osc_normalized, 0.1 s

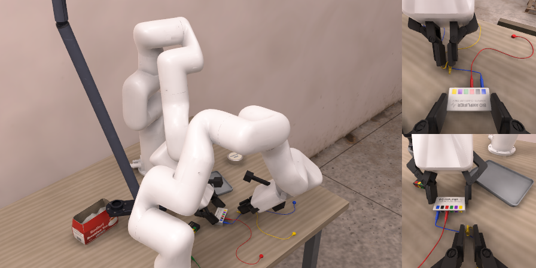R 340 18 37, -68 34 -66, 44 90 0, 14. L 236 21 26, 64 -31 -71, -44 -90 0, 69. Camera -12 -1328 1215, 12 83 -54, 99 -15 -1

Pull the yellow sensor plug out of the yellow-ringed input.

[-0.016, -0.029, 0.062, 0.000, 0.000, 0.000, 0.69, 0.000, 0.000, 0.000, 0.000, 0.000, 0.000, -0.35]
